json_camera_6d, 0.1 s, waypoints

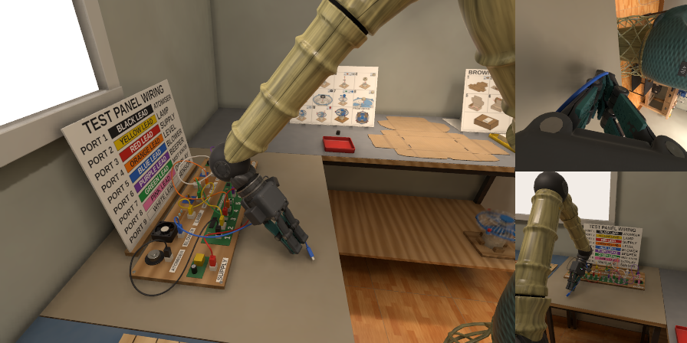R 86 155 579, 63 76 16, 54 -28 -80, 1. Camera 462, 0 -86 -51
{"arm": {"position": [0.086, 0.155, 0.579], "rotation": [0.564, -0.582, 0.586, 0.538, -0.279, -0.795], "gripper": 0.001}}

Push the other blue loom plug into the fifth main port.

{"arm": {"position": [0.084, 0.157, 0.583], "rotation": [0.594, -0.594, 0.542, 0.518, -0.233, -0.823], "gripper": 0.016}}
